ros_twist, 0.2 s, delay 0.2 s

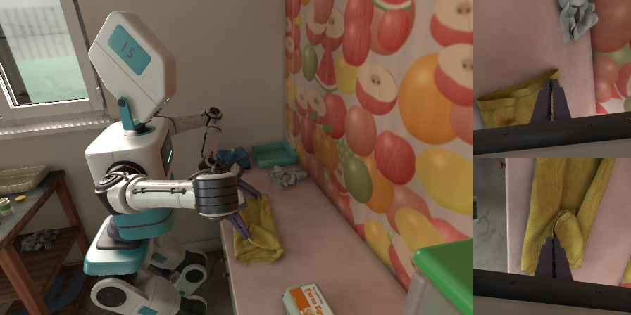R 383 -124 41, 41 2 -91, 91 3 41, 2. L 463 135 30, 76 -5 -64, 64 -4 77, 5. Base. Camera 324 -884 701, 6 90 -43, 99 -10 -8

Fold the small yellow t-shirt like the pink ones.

right_twist: {linear: {x: 0.004, y: -0.002, z: 0.002}, angular: {x: 0.00, y: 0.00, z: 0.00}}
right_gripper: {position: 0.023}
left_twist: {linear: {x: 0.002, y: -0.001, z: 0.012}, angular: {x: 0.00, y: 0.00, z: 0.00}}
left_gripper: {position: 0.018}
cmd_vel: {linear: {x: 0.000, y: 0.000}, angular: {z: 0.00}}
